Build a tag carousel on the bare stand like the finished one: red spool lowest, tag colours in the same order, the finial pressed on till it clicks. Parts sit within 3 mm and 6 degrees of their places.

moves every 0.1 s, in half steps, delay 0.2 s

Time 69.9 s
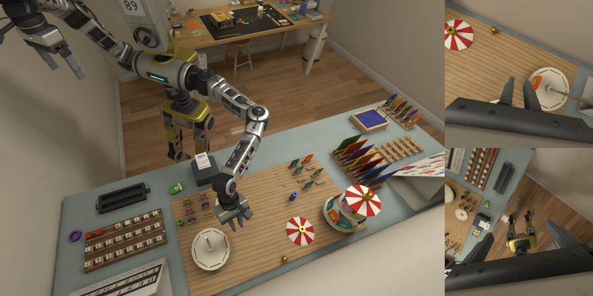C554 R378590391500600500410500544110e366571453 L516690301524590464417500444020e536637387

L590500582501456499500
L592500581500458500500
L593502582501458501500
L592502584503458500500
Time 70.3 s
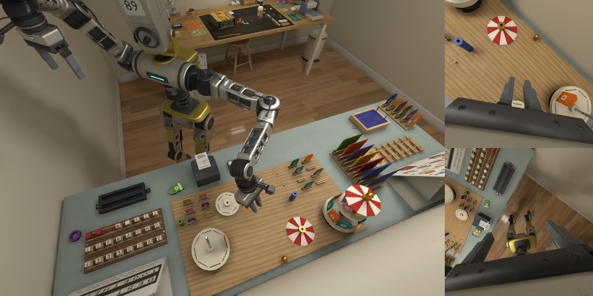C554 R377590391500600500410500544110e366571453 L535690319534590474440500420020e546636402

L589500581500458500500
L589500581500456500500
L590502582501456499500e518500559
Re497494503 L590504582501458499500e514504558
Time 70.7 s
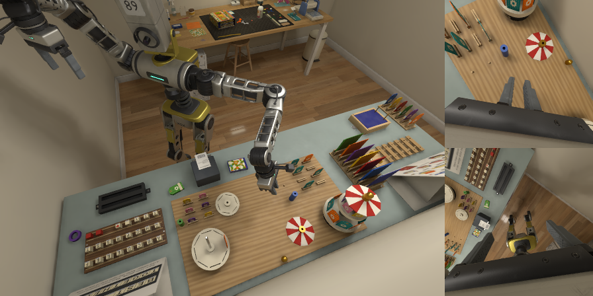C554 R377590391500600500410500544110e366571453 L553690335539591485465499406020e551635413

L587514579500458500500e511502552
L583532575501458501500e508498541
L579546571501458501500e505502530
L576554568500458500500e505504521
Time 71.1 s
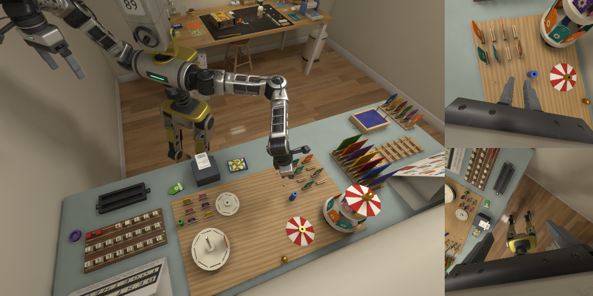C554 R377590391500600500410500544110e366570453 L575693355542591500501500400020e554635428

L563550559500464500500e503502511
L546536542501476499500e501502504
L524520524500486497500
L509508508
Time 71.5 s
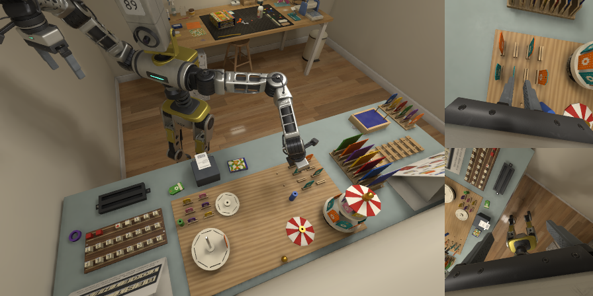C554 R378590391500600500410500544110e366571453 L589703368540591511527500404020e555636431

L501500501
hold
hold
L497508500
L496518499
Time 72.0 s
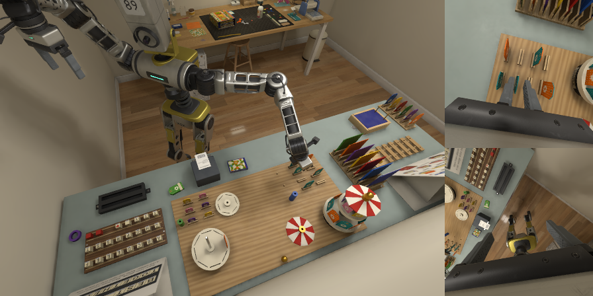C554 R377590391500600500410500544110e366571453 L592705371540590514533500406020e555636431

L494526500501500501500
L494530500
L497526500
L499516499
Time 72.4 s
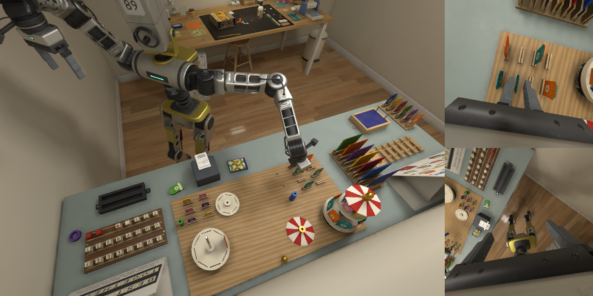C554 R377590391500600500410500544110e366571453 L591710371540591514533501406020e555636430

L500508500
hold
hold
L500498500500500500480
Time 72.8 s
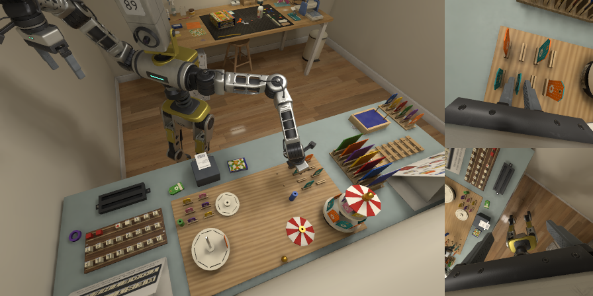C554 R377590391500600500410500544110e366571453 L591713371540591514533501406020e554636429

hold
hold
hold
hold
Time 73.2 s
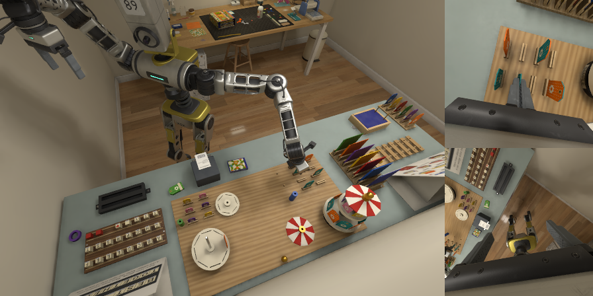C554 R377590391500600500410500544110e366571453 L591713371540591514533500406001e555636429

hold
L500488500
L499470499500502500500
L493442496500508500500e503496523
L483424489499514499500e503498525
L456440468500518497500
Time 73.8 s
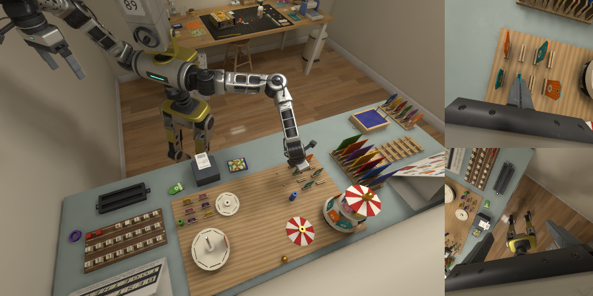C554 R377590391500600500410500544110e366571453 L591710371540591514533500405001e555636430

L427466446503520497500
L407486429503522497500
L399496424500522497500
L396500424500522497500e488506432
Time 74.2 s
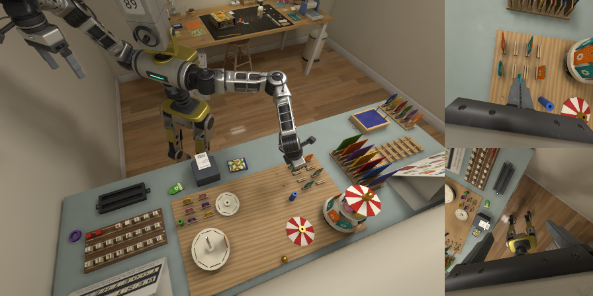C554 R377590391500600500410500544110e366570453 L581697364543590509520500402001e555635430

L394500425500522497500e482510427
L394500425500522497500
L397500425499522499500
L397502425499522499500
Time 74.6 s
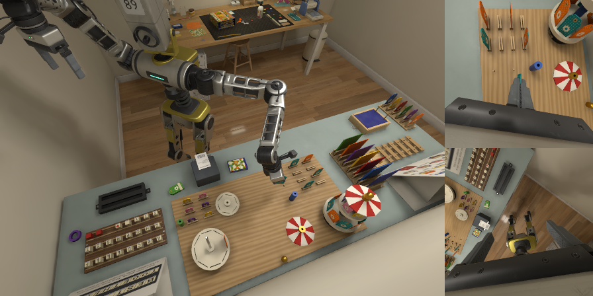C554 R377590391500600500410500544110e366570453 L556697346546589501501500400001e550636411

L396500424500522497500
L396500424500522497500
L396500424499522499500e439504419
L396500426499522499500e432500423
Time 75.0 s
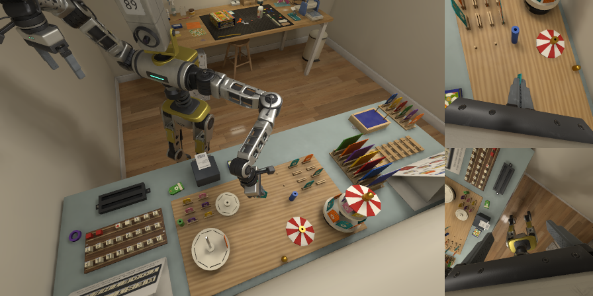C554 R377590391500600500410500544110e366570453 L533697329547588493484500401001e540637393

L394498425499522499500e424498426
L396500424500522497500e416502432
L399500426497522497500
L410504435497520497500
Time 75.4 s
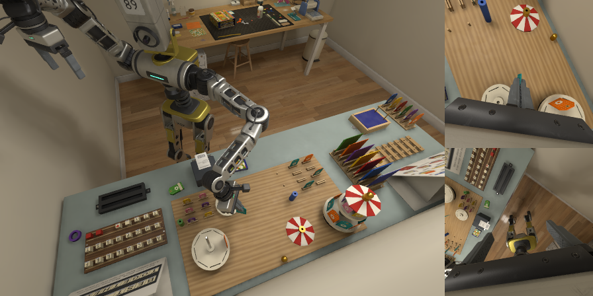C554 R377590391500600500410500544110e366570453 L510696312547587485469500405001e523637376

L429506447499516499500
L457510469499510499500
L484512487
hold
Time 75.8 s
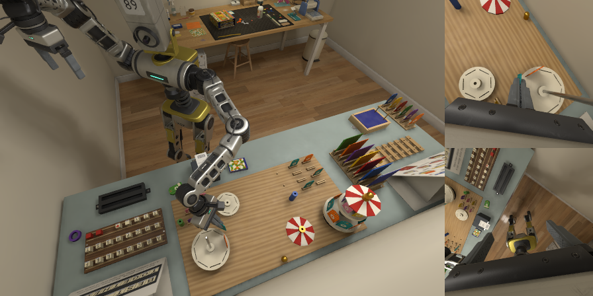C554 R377590391500600500410500544110e366570453 L493697300546586479457500410001e510639369

hold
hold
hold
L503506500
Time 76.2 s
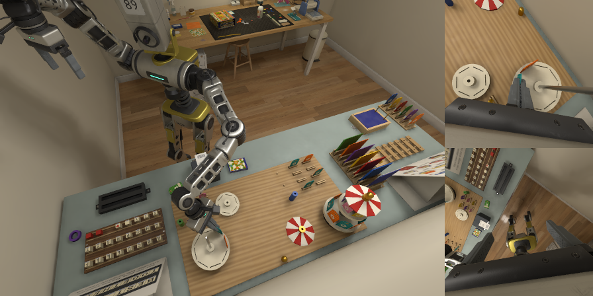C554 R377590391500600500410500544110e366570453 L491699298546586477456500410001e508640368

L503510500499502501500
L501508499
L500502497
L497500497
L497502497
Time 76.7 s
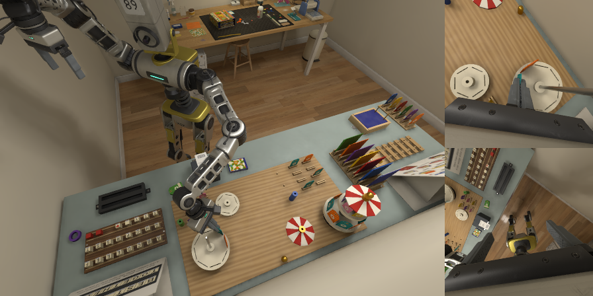C554 R378590391500600500410500544110e366570453 L492700298545586476455499411001e508640368

L497502500501500501500
L497504503504500504500
L501504501506500511500
L504506499507500515500
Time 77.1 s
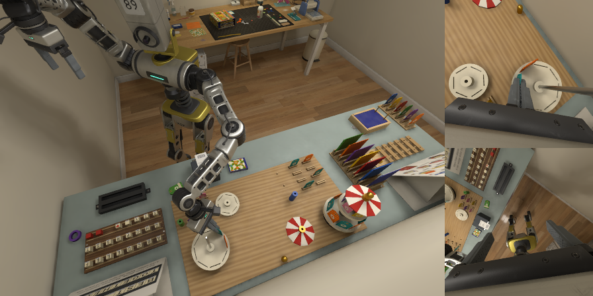C554 R377590391500600500410500544110e366570453 L491700298545586477455500411001e508640368

L506506497506500511500
L503506500
L500504500
L500502500
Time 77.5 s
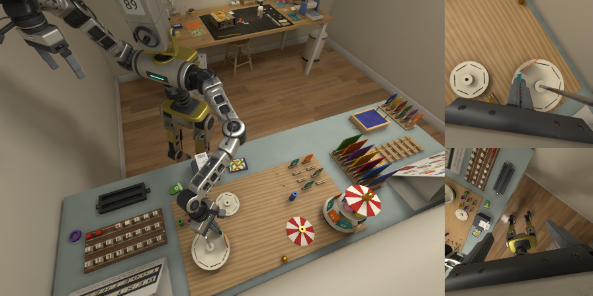C554 R378590391500600500410500544110e366570453 L492702298537591481455500411001e509641369

hold
hold
hold
L501504499
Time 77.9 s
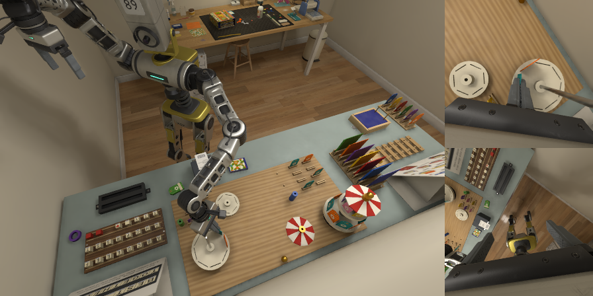C554 R377590391500600500410500544110e366570453 L492702298537591481455500411001e509641369

L504508499500502500500
L508508494500514500500
L514502491500528500500
L521500484500548500500
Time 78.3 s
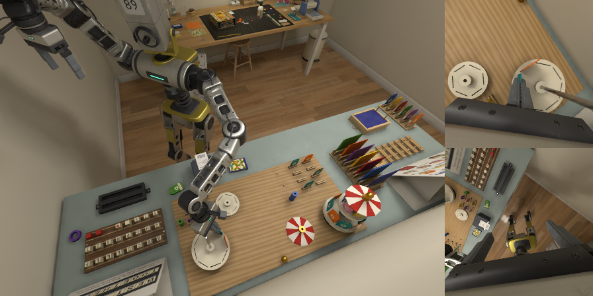C554 R377590391500600500410500544110e366570453 L492703297537591480453500412001e509641369

L525500477500564500500
L524500470500570500500
L519500469499570501500
L514500474499556501500
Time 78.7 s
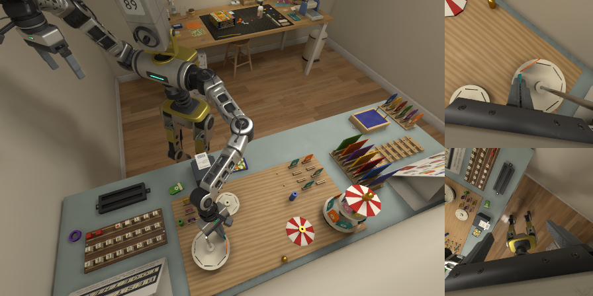C554 R378590391500600500410500544110e366570453 L498703292524591466419500442001e518641373

L510500481500538500500
L503498489499520499500
hold
L500500500500500500500
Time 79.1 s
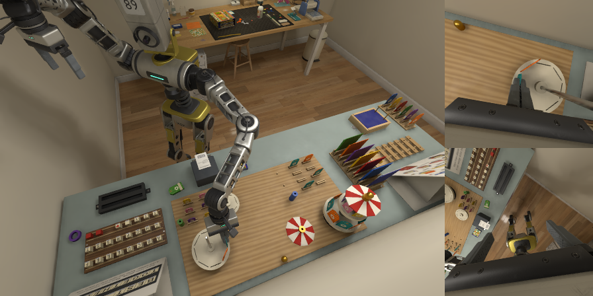C554 R377590391500600500410500544110e366570453 L500703288513591460405500469001e521641375

hold
hold
L500500500500500500519
hold
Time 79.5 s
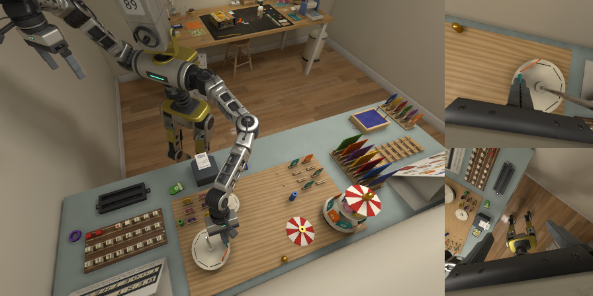C554 R377590391500600500410500544110e366570453 L500703288512591460405499470001e522641375

hold
hold
L500498500
L500488500
L501474501500498500500
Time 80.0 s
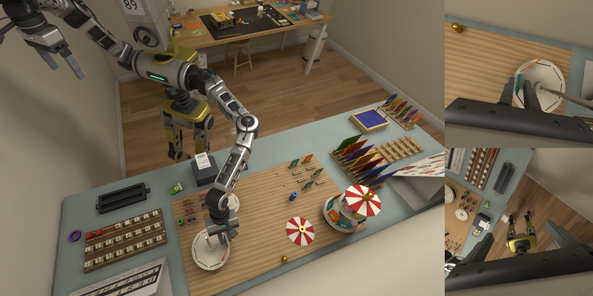C554 R377590391500600500410500544110e366570453 L500703288512591460405500470020e522641375

L506452508500492500500
L513438521500484500500
L532450548500476500500
L549474573500468500500
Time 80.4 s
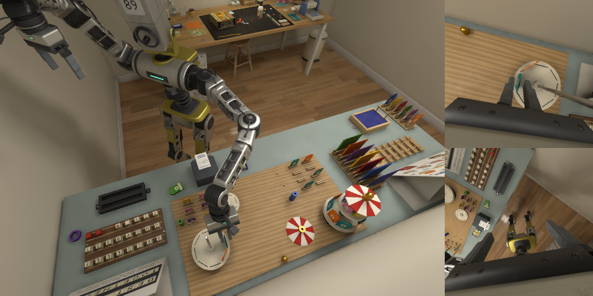C554 R377590391500600500410500544110e366570453 L501696289514591460406499466020e523639376

L562490591503464500500
L566498601503464500500
L568502605500466500500
L568502605500464500500
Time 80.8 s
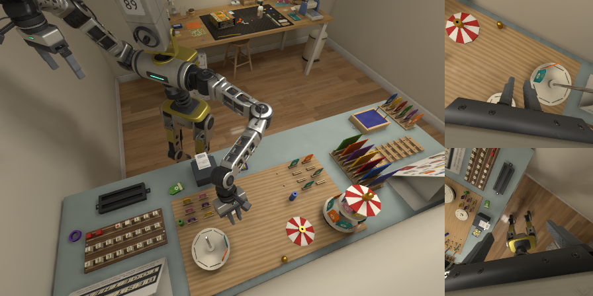C554 R378590391500600500410500544110e366570453 L512690306523591465417500444020e534637385

L569502604503464500500
L571502602503464500500
Re500498500 L576504597503464500500e537502586
L585504591501464501500
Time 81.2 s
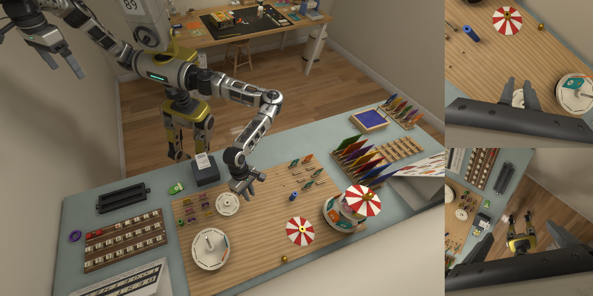C554 R377590391500600500410500544110e366570453 L528690331533591473437499422020e549635407

L590502582501464501500
L597502575501464499500
L600500572501464499500
L601500571501464499500e508502569
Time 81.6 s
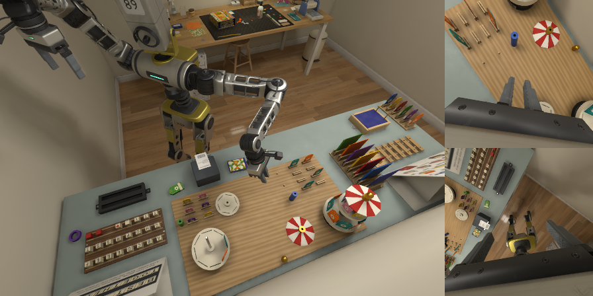C554 R377590391500600500410500544110e366570453 L548690350538591483460499408020e554635426

L601500571500464500500e505504564
L599502571500466500500e501504559
L599506571500466500500e496504550
L599514568500464500500
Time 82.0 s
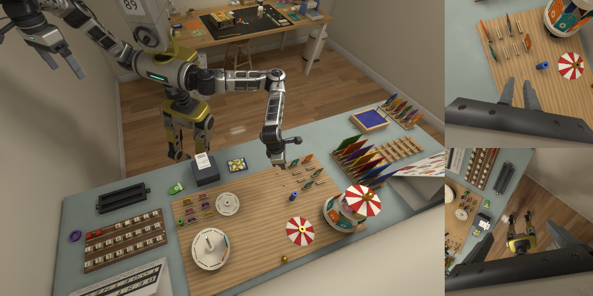C554 R377590391500600500410500544110e366571453 L567690364541591492483499401020e555636437

L597530561501464499500
L597544555501466499500
L594550552500466500500e500514497
L587550548500468500500e500520492
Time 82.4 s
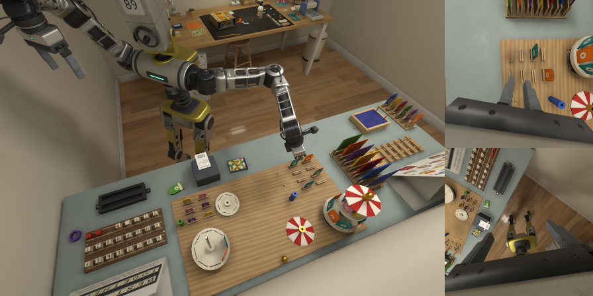C554 R377590391500600500410500544110e366570453 L589695378542591504510500401020e554636446

L566540536500474500500
L543526522500484497500
L521512510500492497500
L506502503500498500500
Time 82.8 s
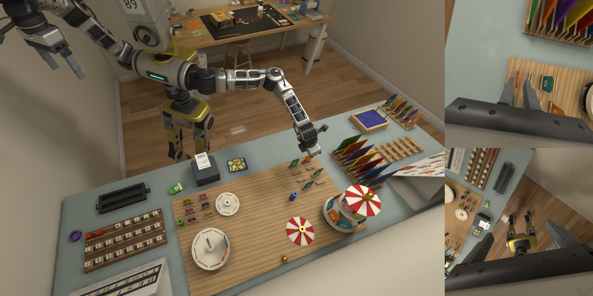C554 R378590391500600500410500544110e366570453 L606705387539591513532500405020e555639445

hold
hold
L499508499
L497516497
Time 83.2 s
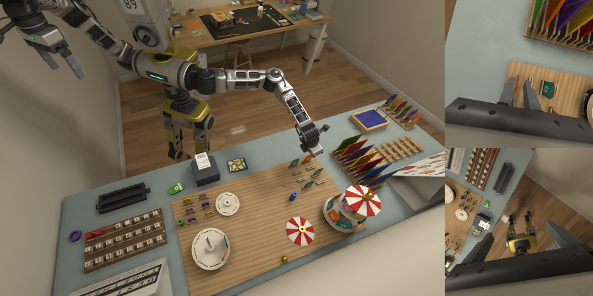C554 R377590391500600500410500544110e366570453 L607706388539591514533500406020e555639444

L496526496
L497530497
L499524499
L499516499
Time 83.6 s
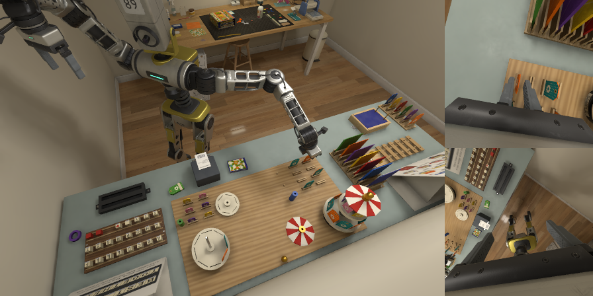C554 R377590391500600500410500544110e366570453 L607710388539591514533500406020e555640443

hold
hold
L500500500500500500480
hold
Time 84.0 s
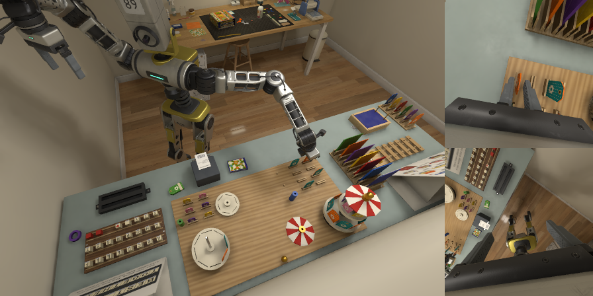C554 R377590391500600500410500544110e366570453 L606713388539591514533500406020e555641442

hold
hold
L500496500
L500482500
L500472500e500498508
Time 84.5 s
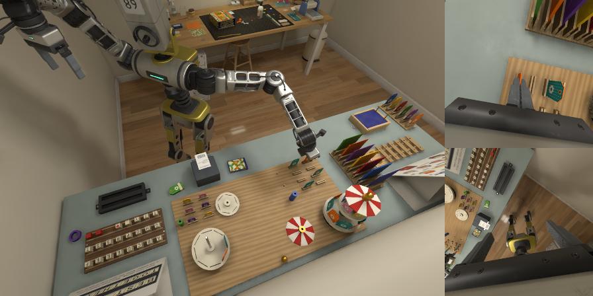C554 R377590391500600500410500544110e366570453 L606713388539591514533500406001e555641442

L500480500
L500492500
hold
hold
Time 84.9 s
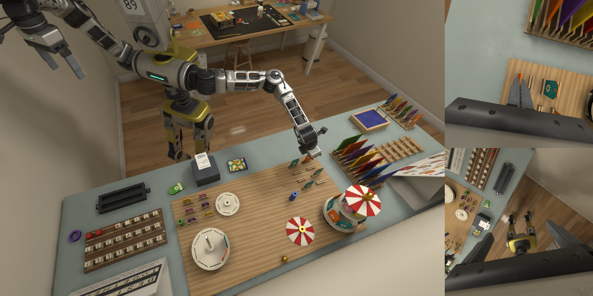C554 R377590391500600500410500544110e366570453 L606709388539591514533500406001e555640443

L500482500501502499500
L497462497501506499500
L480448480500512497500
L457448461500516497500
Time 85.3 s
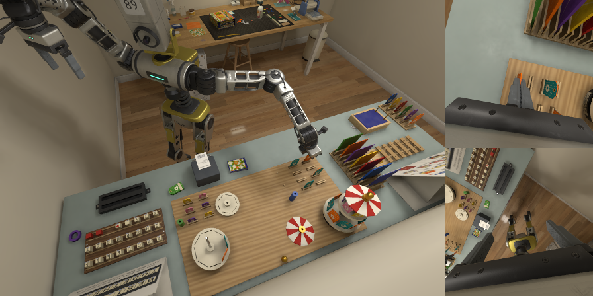C554 R378590391500600500410500544110e366570453 L606707388540591514533500405001e555640443

L433466437501518499500e501496479
L415490418501518499500e502504458
L408500408500518497500e501504445
L405502411500520497500
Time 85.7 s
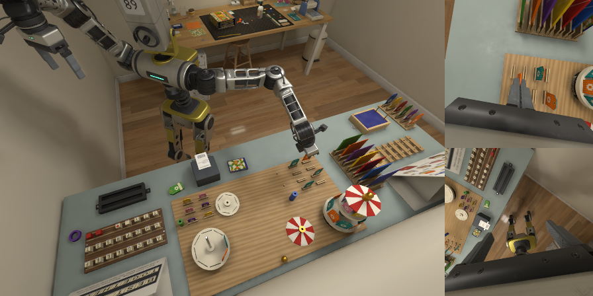C554 R377590391500600500410500544110e366570453 L595697377543590509520500402001e555637440

L405500411500520500500
L405500411501518499500
L405500411500518497500
L405500411499520499500
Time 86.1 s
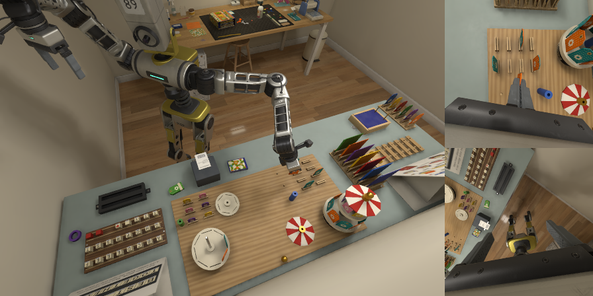C554 R377590391500600500410500544110e366570453 L575697357545589503506500400001e554636424

L404500415499520499500
L400500419500518497500
L396500424500518497500
L392500428499520499500
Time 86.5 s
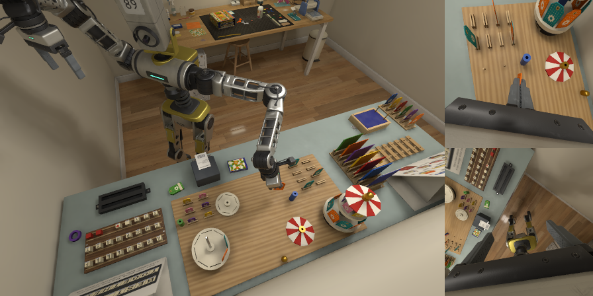C554 R377590391500600500410500544110e366570453 L556697340547588497493500400001e550636410

L390500432499520499500
Re500502500 L390500432499518499500e441498423
L390500432499518499500
L390498432499520499500
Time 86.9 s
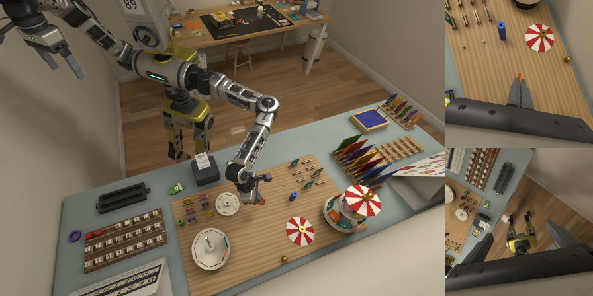C554 R377590391500600500410500544110e366570453 L532697324548587490479500402001e540637392

L390502432500520497500
L393500432499518499500
L404504441499516499500
L423508453499514499500
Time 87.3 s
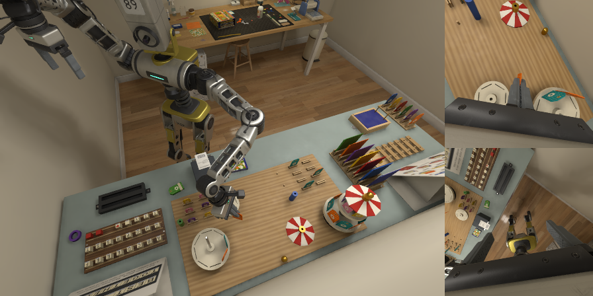C554 R377590391500600500410500544110e366570453 L508697309547587483465500406001e523637376

L454510472499510499500
L483510489
L497506497
hold
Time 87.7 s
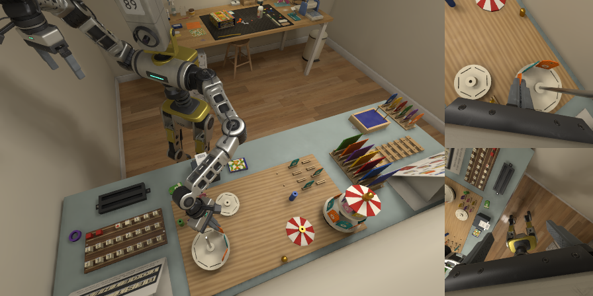C554 R377590391500600500410500544110e366570453 L491699298546586478456500410001e508639368

hold
L501504501499502501500
L503508500
hold
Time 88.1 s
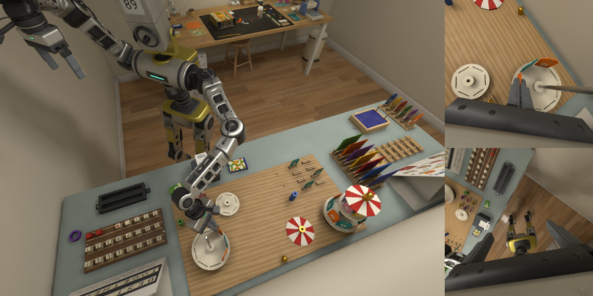C554 R377590391500600500410500544110e366570453 L491699298546586477455500410001e508639368

L500504497
hold
L499500499
L496500501501500501500
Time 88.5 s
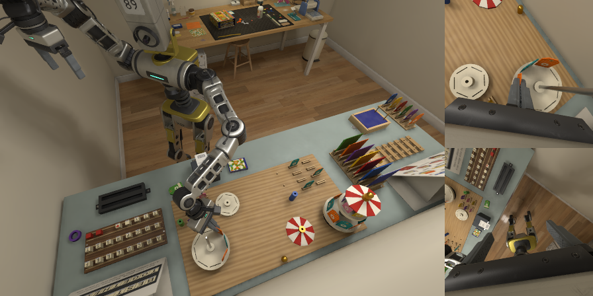C554 R377590391500600500410500544110e366570453 L491700298545586476455499411001e508639368

L494502503503500506500
L500504500506500511500
L507506496507500515500
L506508497506500511500
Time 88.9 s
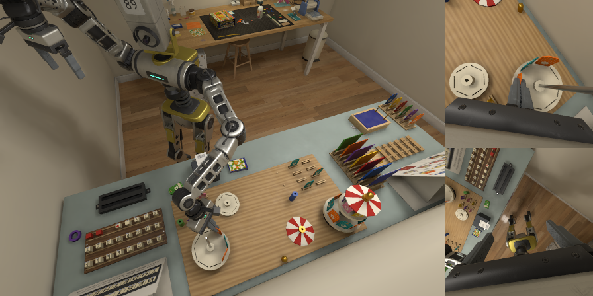C554 R377590391500600500410500544110e366570453 L491701298544587477455500411001e508639368

L503508500
hold
hold
hold
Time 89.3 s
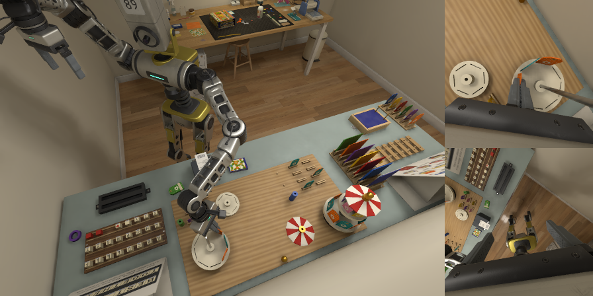C554 R377590391500600500410500544110e366570453 L492702298537591481455500411001e509640369

L501504499
L503508497500502500500
L508508494500514500500
L514502491500530500500
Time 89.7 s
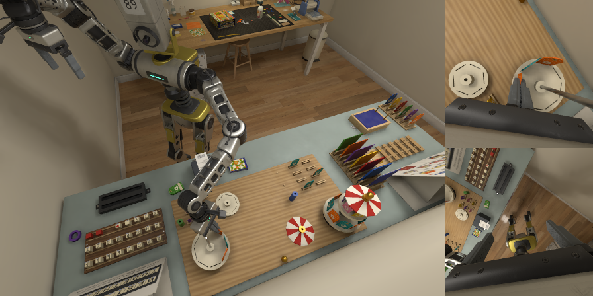C554 R377590391500600500410500544110e366570453 L492703298537591481455500411001e509640369

L521500484500548500500
L525500477500562500500
L525500471500570500500e540492519
L519500469500570500500
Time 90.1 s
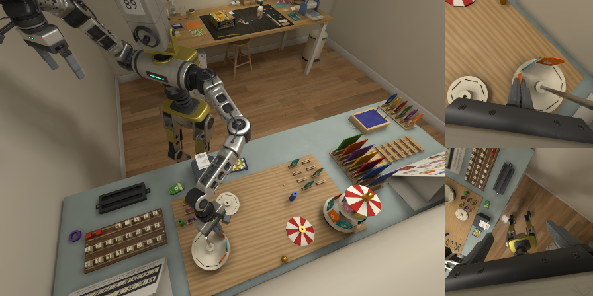C554 R377590391500600500410500544110e366570453 L496704295531591471432500427001e514640371

L514500474500556500500
L508500483500538500500
L504500490500518500500
hold
